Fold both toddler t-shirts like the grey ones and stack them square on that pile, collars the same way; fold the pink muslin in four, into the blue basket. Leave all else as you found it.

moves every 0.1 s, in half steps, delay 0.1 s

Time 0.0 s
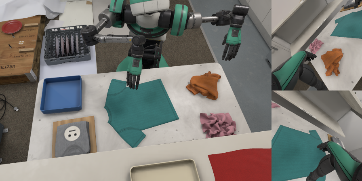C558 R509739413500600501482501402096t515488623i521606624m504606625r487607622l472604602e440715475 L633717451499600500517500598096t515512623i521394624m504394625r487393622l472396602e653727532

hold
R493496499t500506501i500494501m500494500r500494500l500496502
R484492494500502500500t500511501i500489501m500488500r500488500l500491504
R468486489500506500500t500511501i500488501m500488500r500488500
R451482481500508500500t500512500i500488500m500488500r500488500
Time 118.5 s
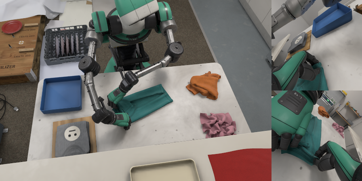C558 R489771360500600500596500528000t515542622i519558625m504557624r488552622l473554609e441729428 L476769394500600500587500549000t516457622i523442625m505442625r487447622l472445609e563730456

R509458505 L507462506498500501500
R514452507 L512456506499500503500
R520452510499500503500 L517456508499500503500t503475487m500509496r500501500l500501500
R523454511500498504500 L520458510500500504500i497519493
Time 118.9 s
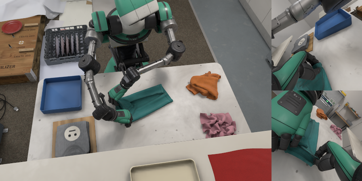C558 R491762361499600500596501528000t515542622i519558625m504557624r488552622l473554609e442726428 L478761395499600499587501549000t516457622i523442626m504442625r487447622l472446609e565727457

R527454514500500504500 L524458513498500505500
R530456517498500505500 L527458514498500505500r500501500
R535460517 L531462514498500505500t503474487i498519492m501509496r500502500l500501500e540486510
R539462517500498504500 L535466517496500506500
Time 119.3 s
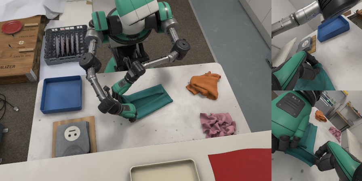C558 R497752364496600499596505529000t515542622i519558625m504557624r488552622l473554609e444722427 L483752397495600497587506549000t516456622i521442626m504443625r487448622l472447609e572725458

R543464520498498505500 L537468518496500506500
R543466521498500505500 L540468519497500508500i502520492
R545470521498500505500 L543472520497500508500
R548474522499500507500 L543476520497500508500
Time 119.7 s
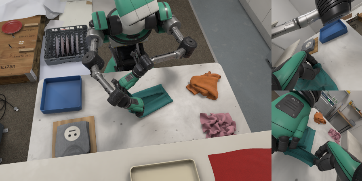C558 R506744368492600498595508529000t515542622i519558625m504557624r488552622l473554609e448718428 L491745401490599494587512549000t515456622i520442626m504443625r487449622l472447609e582723461

R550480525499500507500e526480503 L543480521497500508500m500510496
R551482524496498506500 L546484522497500508500
R550488525496498506500 L546488522497500508500
R551492524499500507500 L545492521497500508500t503474486l500501500
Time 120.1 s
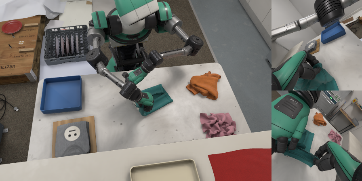C558 R517740373487599495594514530000t515542622i519557625m504557624r488552622l473554609e454714429 L501741406484598491586519548000t517456622i523442626m504444625r487449622l472447609e592725467

R551496523499500507500 L543496521497500508500r500501500
R551500523498498505500 L543498521497500508500e544512537
R548506522498498505500 L543504520494500507500e543512539
R545508521498500505500 L541508521496500506500e539516539
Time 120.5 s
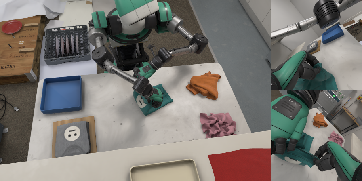C558 R527740378482598494593519530000t515542622i519557625m504557624r488552622l473554609e462713430 L510740410478597487584526548000t517456622i523442626m504444625r487450622l472448609e602729475

R543514520498500505500 L538512520497500508500e536520538
R540518519498500505500 L536516516497500508500e531520538
R537524518498500505500 L534520515498500505500e529520537
R535524517497498504500 L529522515498500505500e524516537
